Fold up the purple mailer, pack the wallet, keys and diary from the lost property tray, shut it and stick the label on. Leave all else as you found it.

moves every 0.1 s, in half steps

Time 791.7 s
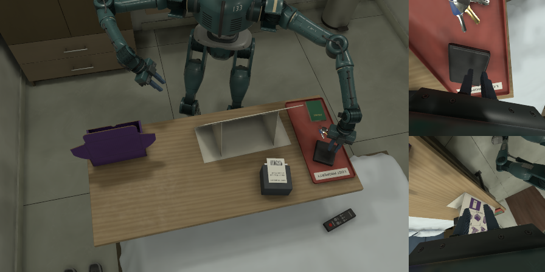C560 R467821500563577489524494597031e402779575 L658861446493598481594500465023e650779524

L493484513500498500540
L493488513500498500540
L491488514500498500540
L489488516500498500540
L489488516500500500540
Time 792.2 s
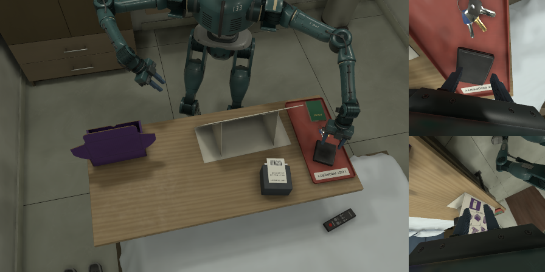C560 R467821500563577489524494597031e402779575 L655857450493598480594500467068e654776529

L493488513500500500540
L496494508500498500538
hold
L500500500
hold
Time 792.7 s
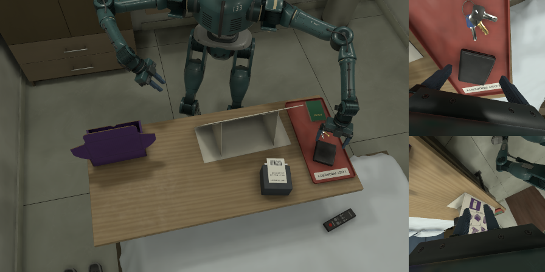C560 R467821500563577489524494597031e402779575 L655856451494598480595500468110e656776532

L499502498
L493520490
L487536483501502502500
L488542484
L494538489
